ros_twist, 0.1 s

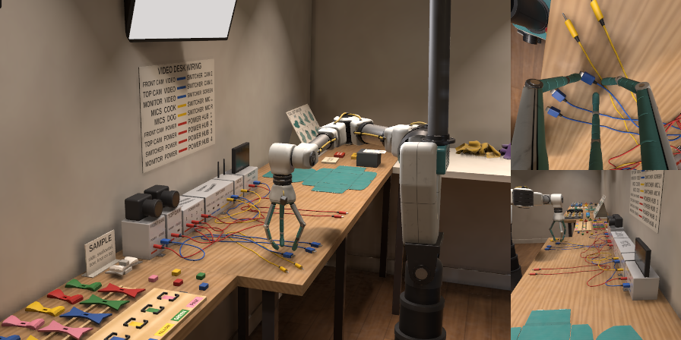R 453 -112 36, -1 0 -100, 99 -16 -1, 41, tips 0 -40 199, 18 9 199, -17 10 200. Base. Camera -145 1704 717, 35 -91 -22, -93 -36 0

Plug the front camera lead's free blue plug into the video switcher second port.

twist: {linear: {x: 0.003, y: -0.003, z: 0.002}, angular: {x: 0.00, y: 0.00, z: 0.00}}
gripper: {position: 0.041}
thumb: {thumb_x: 0.000, thumb_y: 0.000, thumb_z: 0.000}
index: {index_x: 0.000, index_y: 0.000, index_z: 0.000}
middle: {middle_x: 0.000, middle_y: 0.000, middle_z: 0.000}
cmd_vel: {linear: {x: 0.000, y: 0.000}, angular: {z: 0.00}}
